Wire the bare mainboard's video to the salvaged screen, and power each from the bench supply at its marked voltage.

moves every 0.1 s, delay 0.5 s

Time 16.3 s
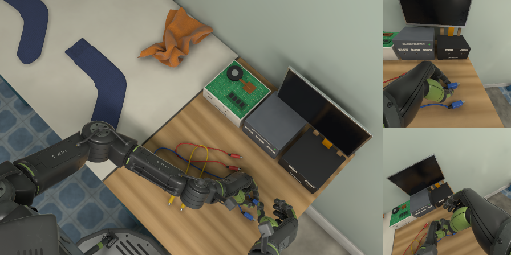C569 R550763303479563574598518513026t515526624i521567625m504567626r488568622l472570609e539763196 L547814316553577464445500417001t515466624i516444626m506456565r490459559l479459553e438773347

L487494519489490505500m500500498l500499499
L485499522487488506500r500500499l500500499
L484499522487487506500m500500499
L484499522487487505500
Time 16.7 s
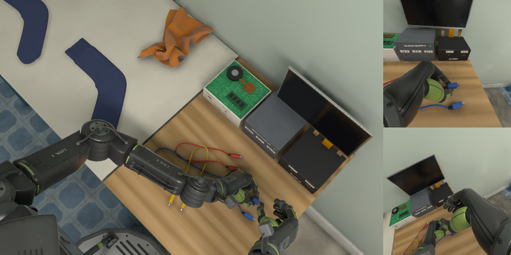C569 R550763303479563574598518513026t515526624i521567625m504567626r488568622l472570609e539763196 L546811317554576464446499416001t516466624i517445626m506455566r490458558l479459553e438772348

L484498522487488505500e490498509
L484498522487488505500e489498509
L484498522487488504500e488499508
L484500522486488504500
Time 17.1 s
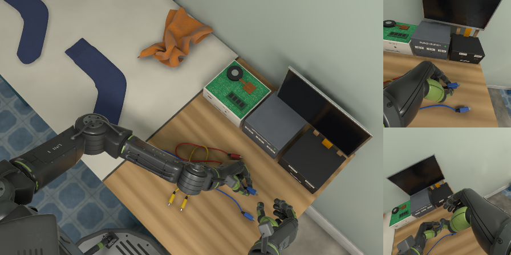C569 R550763303479563574598518513026t515526624i521567625m504567626r488568622l472570609e539763196 L541809325554574460461480410001t516465624i517444626m506455563r490457557l478458551e435771352

L484499523486487503500
L483499522486487502500
L483499521486488501500
L484499522486488501500
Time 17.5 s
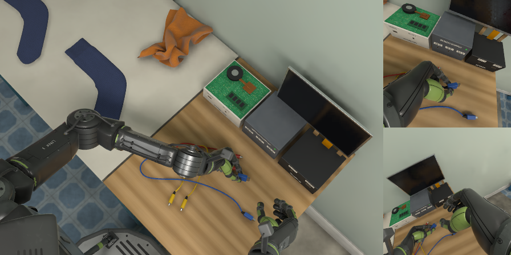C569 R550763303479563574598518513026t515526624i521567625m504567626r488568622l472570609e539763196 L535808334557570456480461410001t516465624i517444626m506455563r490458556l478458551e430771355

R498499501 L484499522486488500500
R495504508499496500500 L483499522486487499500t502489497r500499499e482502506
R491509517498491501500 L483499522486487499500e481502506
R487514526498487503500 L483500522486488498500e481504504
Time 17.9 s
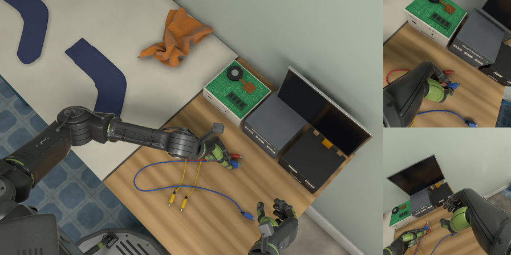C569 R550763303479563574598518513026t515526624i521567625m504567626r488568622l472570609e539763196 L529808342562564454496444417001t516465624i517444626m506455563r490458556l478458551e423772358

R484517531497484504500 L483500522486488497500e480505503
R482518533497482504500 L483500521486488496500
R482518533497482503500 L483499521486488496500
R482519533496483503500 L483500521487488495500
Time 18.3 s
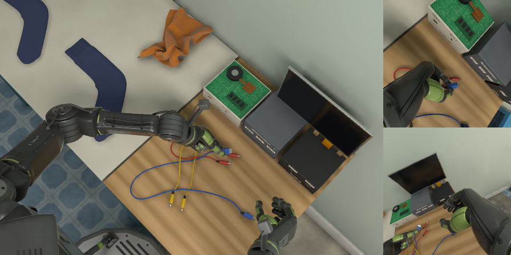C569 R549765306475564573597518517026t515526624i521567625m504567626r488568622l472570609e539764197 L522808353572553455512426433001t516465624i517444626m506455563r490457556l478458551e415774360

R482519534496483503500 L483500521487487494500
R483518534496483502500 L483500520487488494500
R483518534496483502500 L483499520487488493500
R482519534496483502500 L484499520488487493500
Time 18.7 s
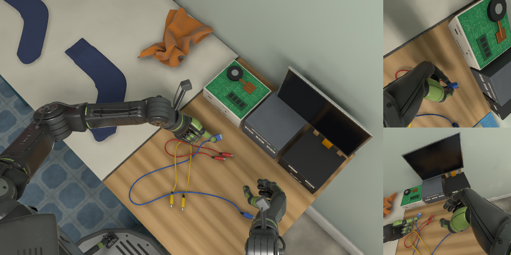C569 R541773318455565561589525539026t515526624i521567625m504567626r488568622l472570609e540768208 L515808362582540459519414453001t516465624i517444626m506455563r490457556l478458551e406776362

R482519534496482502500 L484500519488487493500
R482519534496483502500 L485500519488488493500
R483519534496483501500 L487501520488488493500
R483519533495483501500 L494505521491491494500
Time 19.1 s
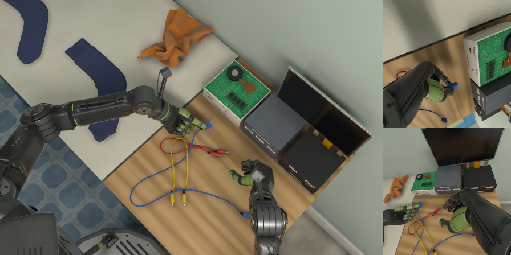C569 R533781333439566543575531559026t515526624i521567625m504567626r488568622l472570609e540771224 L509807371592525469518405475001t516465624i517444626m506455563r490457556l478458551e397779361

R484517531496484501500 L503509520494494496500
R487514524497488500500 L510509516e515500500
R491509516498492500500 L511508511e516499501
R495504506499496500500 L506504505e510499501
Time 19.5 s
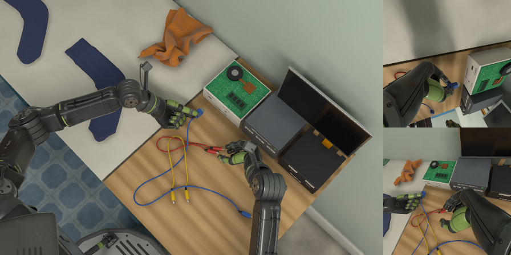C569 R525790347427565521556538574026t515526624i521567625m504567626r488568622l472570609e536771242 L503807381598511484511401496001t516465624i517444626m506455563r490457556l478458551e389781359

hold
R500499498 L500498498500499500500
hold
hold
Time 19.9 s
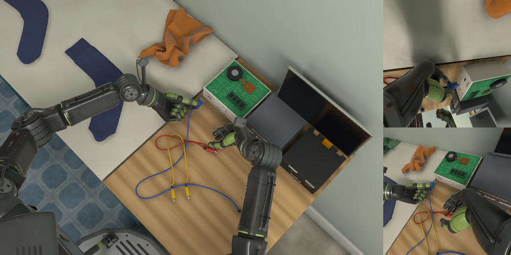C569 R518797358424565500538544582026t515526624i521567625m504567626r488568622l472570609e529767262 L504811389599505491506400504001t516465624i517444626m506455563r490457556l478458551e390783358

hold
hold
R501499498 Lt503489497i501510497
L501498498
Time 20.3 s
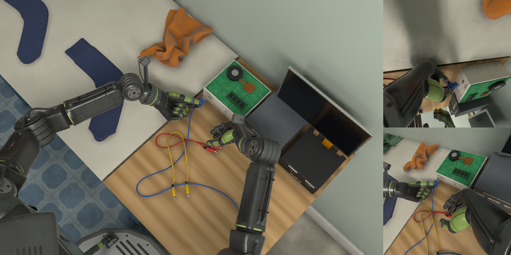C569 R517798359424565498536544582026t515526624i521567625m504567626r488568622l472570609e528765265 L505812390599505491506400504001t516465624i517444626m506455563r490457556l478458551e392783358

R501499498
hold
hold
Lt500491497i502512496
L500500499503501500500
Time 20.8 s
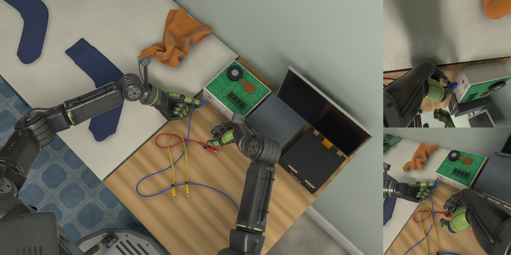C569 R517798359424565498536544582026t515526624i521567625m504567626r488568622l472570609e528765265 L505812390600505492506400504000t517465624i516444626m506455563r490457556l478458551e392783358

L502501499507502500500
L504502500509502501500
L505502501509502501500
L504502502507501501500
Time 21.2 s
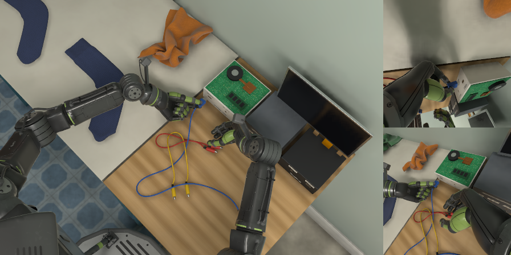C569 R518798359424565498536544582026t515526624i521567625m504567626r488568622l472570609e528765265 L506812390600505491506400504000t518464624i516443626m506455563r490457556l478458551e393783358

L504501503
L504499504501500500500
L504498503t500489496
L504497503t500487496i503514495
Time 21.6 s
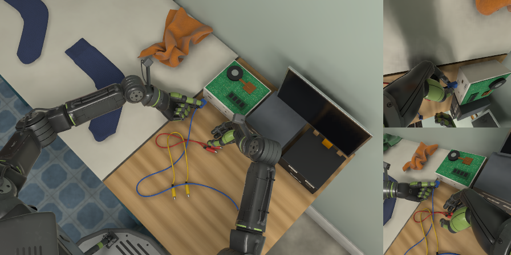C569 R518798359424565499536544582026t515526624i521567625m504567626r488568622l472570609e528765265 L507813390599507489506400494000t518465624i516444626m506455563r490457556l478458551e393783358

L504496503t499490497i502511496
L503496503t500488497i502514495
Lt501486496i502516494
Lt502484495i503518493
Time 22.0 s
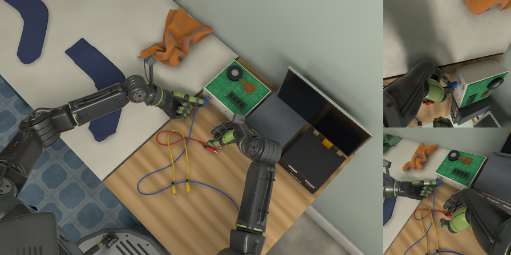C569 R518798359424565499536544582026t515526624i521567625m504567626r488568622l472570609e528765265 L509814392599508489507401490000t518465624i516444626m506455563r490457556l478458551e396783358

Lt502482493i503520491
Lt503480492i504522490
L502496503500500498500t503474488i501530484
L503496505499499497500t504473488i500532483
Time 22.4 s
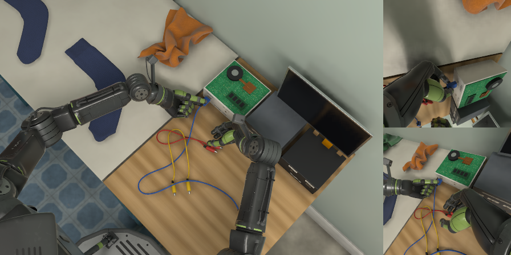C569 R518798359424565499536544582026t515526624i521567625m504567626r488568622l472570609e528765265 L510814393599508489507401490000t516465624i516444626m506455563r490457556l478458551e397782358

L503497503498499497500i505531484
L504496504t508473488
L506496505500500498500
L507495506
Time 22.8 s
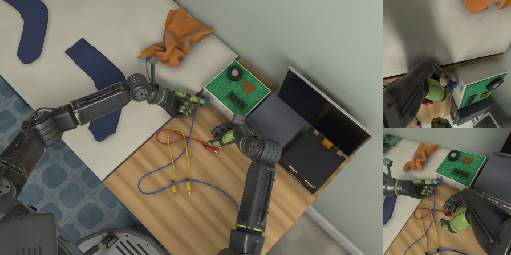C569 R518798359424565499536544582026t515526624i521567625m504567626r488568622l472570609e528765265 L510814393599508488507401490000t515463624i519443626m506455563r490457556l478458551e397782358

L506495506
hold
L505495505t505473487
hold
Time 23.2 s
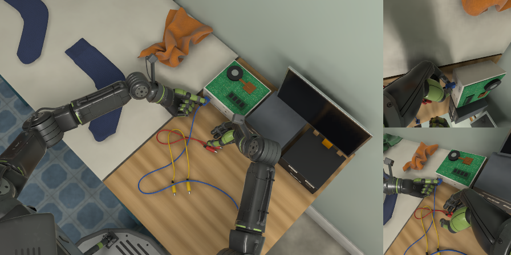C569 R517798359424565499536544582026t515526624i521567625m504567626r488568622l472570609e528765266 L510814394599506488505400493000t513463624i516443626m506455563r490457556l478458551e398782358

hold
hold
hold
hold
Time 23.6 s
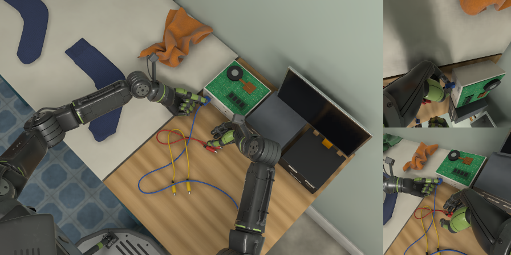C569 R517798359424565499536544582026t515526624i521567625m504567626r488568622l472570609e528765266 L511814394599506488505400493000t513463624i516443626m506455563r490457556l478458551e400782358

L504493503502500498500
L504492505502500499500
L504492506
L503493506
